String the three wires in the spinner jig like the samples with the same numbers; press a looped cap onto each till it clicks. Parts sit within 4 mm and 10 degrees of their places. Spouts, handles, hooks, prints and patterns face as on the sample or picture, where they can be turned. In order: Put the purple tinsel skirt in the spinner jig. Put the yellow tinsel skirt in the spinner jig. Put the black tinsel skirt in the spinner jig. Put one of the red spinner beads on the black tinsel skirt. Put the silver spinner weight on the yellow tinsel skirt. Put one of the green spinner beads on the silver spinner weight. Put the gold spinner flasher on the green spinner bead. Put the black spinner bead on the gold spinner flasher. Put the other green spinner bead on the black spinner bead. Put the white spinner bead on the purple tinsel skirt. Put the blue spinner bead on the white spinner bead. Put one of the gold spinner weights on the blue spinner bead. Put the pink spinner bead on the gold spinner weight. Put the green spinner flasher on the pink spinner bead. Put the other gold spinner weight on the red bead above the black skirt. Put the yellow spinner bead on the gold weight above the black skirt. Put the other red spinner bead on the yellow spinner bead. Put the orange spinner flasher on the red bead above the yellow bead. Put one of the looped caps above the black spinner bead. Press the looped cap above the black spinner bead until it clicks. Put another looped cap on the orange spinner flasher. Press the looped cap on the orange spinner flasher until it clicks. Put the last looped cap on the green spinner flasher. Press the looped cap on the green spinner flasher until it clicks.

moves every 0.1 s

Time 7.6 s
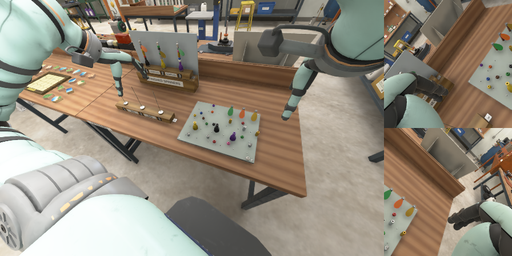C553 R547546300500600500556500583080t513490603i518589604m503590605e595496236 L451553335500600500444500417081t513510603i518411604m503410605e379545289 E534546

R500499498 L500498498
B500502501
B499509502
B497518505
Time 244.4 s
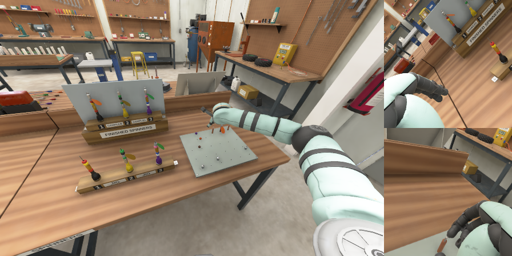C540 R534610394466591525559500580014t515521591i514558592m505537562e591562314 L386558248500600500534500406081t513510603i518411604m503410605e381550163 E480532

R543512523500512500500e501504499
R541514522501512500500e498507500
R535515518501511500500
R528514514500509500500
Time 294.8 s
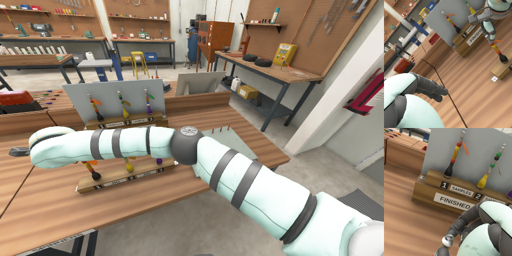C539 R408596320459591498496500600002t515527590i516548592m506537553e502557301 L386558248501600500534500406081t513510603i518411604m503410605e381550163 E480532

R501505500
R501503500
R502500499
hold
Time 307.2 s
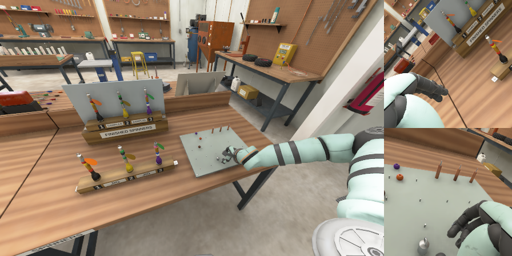C539 R546630351461591514534500594014t514521591i514558591m505537562e612549298 L386558248500600500534500406081t513510603i518411604m503410605e380550163 E480532

R490503504
R488509505
R489513505
R493512502
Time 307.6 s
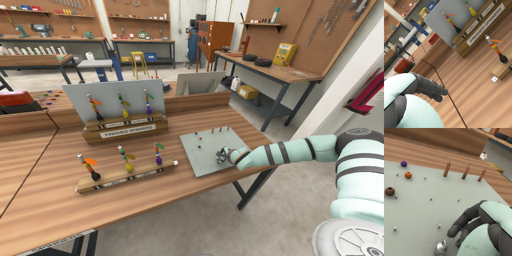C540 R541635354461591514534500594014t514521591i514558591m505537562e608554302 L386558248500600500534500406081t513510603i518411604m503410605e380550163 E480532

R498509500
R500505499
hold
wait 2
Rt501505500i501495500
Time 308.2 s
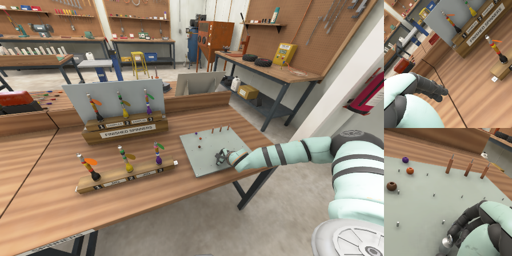C539 R541638354461591514534500594014t514521591i514558591m505537562e607556303 L386558248500600500534500406081t513510603i518411604m503410605e380550163 E480532

hold
Ri500495500
Rt500502500i500495500
Ri501495500
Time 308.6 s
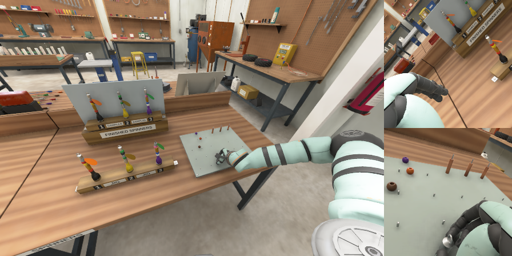C539 R541638354461591514534500594006t515525591i515552592m505537562e607556303 L386558248500600500534500406081t513510603i518411604m503410605e380550163 E480532

Rt500502500i501495500
Rt500503500i501495500
Rt500499500i500499500
Rt500501498i500498498m500500499
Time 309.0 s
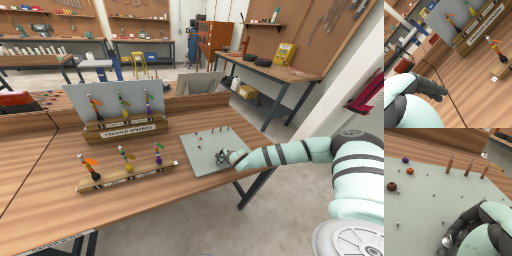C539 R541638354461591514534500594004t515526591i516548592m505537562e607556303 L386558248500600500534500406081t513510603i518411604m503410605e380550163 E480532

Rt500504497i500496497m500500497
Ri500497498
Rt501505499i501496499m500500497
Rm500500497
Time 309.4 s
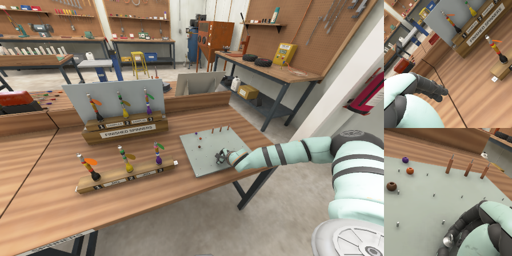C539 R541638354461591514534500594003t515527590i515548591m505537559e607556303 L386558248500600500534500406081t513510603i518411604m503410605e380550163 E480532

Ri501495498
Rt500505498m500500497
R500495499
R500489499
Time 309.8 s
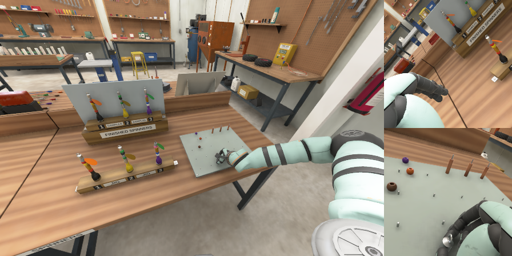C539 R541637354461591514534500594002t515527590i516548592m505537556e607556303 L386558248500600500534500406081t513510603i518411604m503410605e380550163 E480532

R500480500m500500498e503486498
R499470499e503480497
R494465498500496500500
R485465497500489500500m500501499
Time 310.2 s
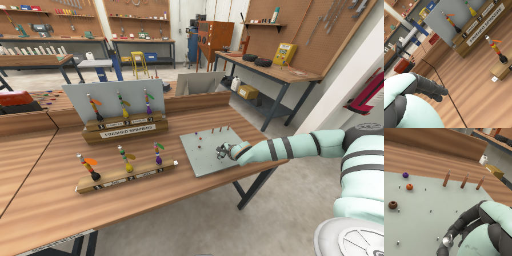C539 R540626353460591513532500595002t515527590i516548592m505537554e609548301 L386558248500600500534500406081t513510603i518411604m503410605e380550163 E480532

R478470496500485500500
R476476496500483500500
R475481496500482500500
R475482496500482501500
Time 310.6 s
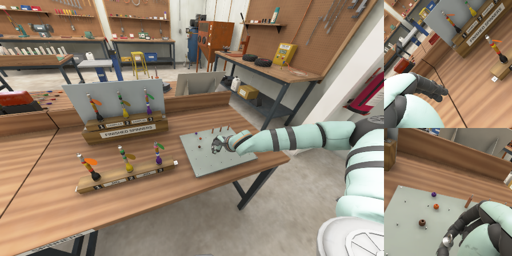C539 R529615352459591503508500600003t515527590i516548592m505538553e608544302 L386558248500600500534500406081t513510603i518411604m503410605e380550163 E480532

R475482496500483501500
R475482495500483500500
R475482495500482500500
R475482496501482500500e488490509
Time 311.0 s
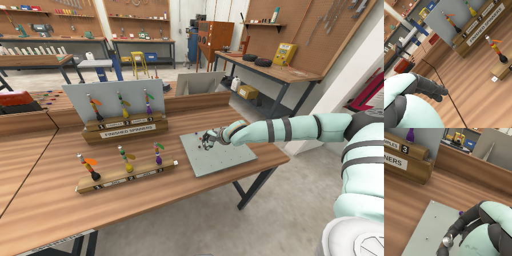C539 R518608350459591492481500598003t515527590i516548592m505538553e604541304 L386558248500600500534500406081t513510603i518411604m503410605e380550163 E480532

R475483496501483500500e486489510
R474483495500483500500
R475483495500482500500
R475482496500482501500
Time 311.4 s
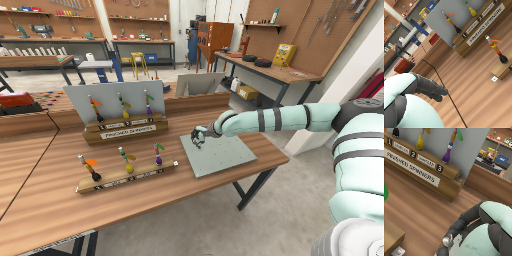C539 R506601348463591482455500590003t515527590i516548592m505538553e598537309 L386559249500600500534500406081t513510603i518411604m503410605e380550163 E480532

R474482496500483501500
R475482495500483500500
R475482495500482500500
R475482495500482500500
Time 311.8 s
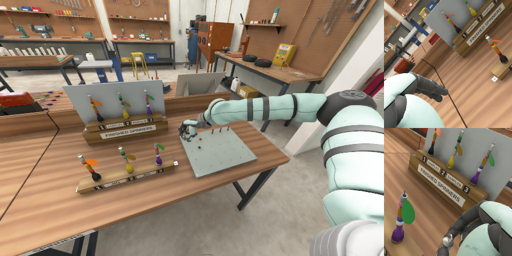C539 R494594346469591473433500574003t515527590i516548592m505538553e590535313 L386559249500600500534500406081t513510603i518411604m503410605e381550163 E480532

R475483495500482500500
R474484494500483500500
R474486495500483500500
R474489495500483500500
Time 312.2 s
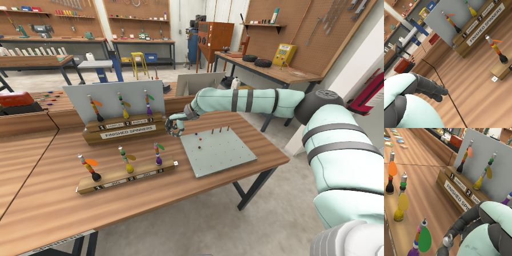C539 R483587344478591465416501554003t515527590i516548592m505538553e579538319 L386559249500600500534500406081t513510603i518411604m503410605e381550163 E480532

R474494494500483501500
R474501494501483501500
R476506495501484500500
R481508496500487500500
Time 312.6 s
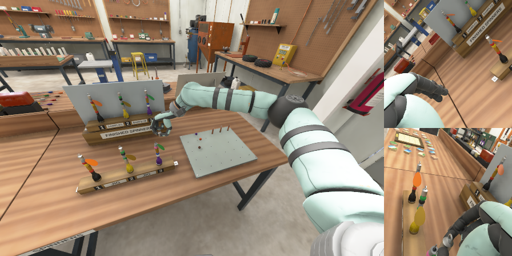C539 R471588342488591461405500530003t515527590i516548592m505538553e566544323 L386559249500600500534500406081t513510603i518411604m503410605e381550163 E480532

R487508497500491500500
R493506498500494501500
R497503498500497501500
R500500498501499500500
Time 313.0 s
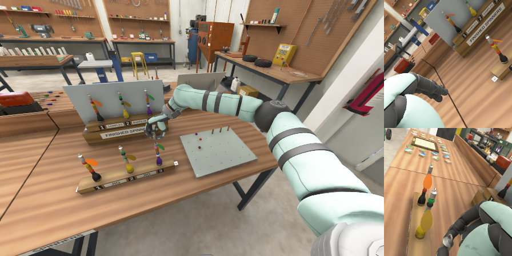C539 R467591341492591460402500520003t515527590i516548592m505538553e560548324 L386559248500600500534500406081t513510603i518411604m503410605e381550163 E480532

hold
R502499500500500500500
R501499500
hold
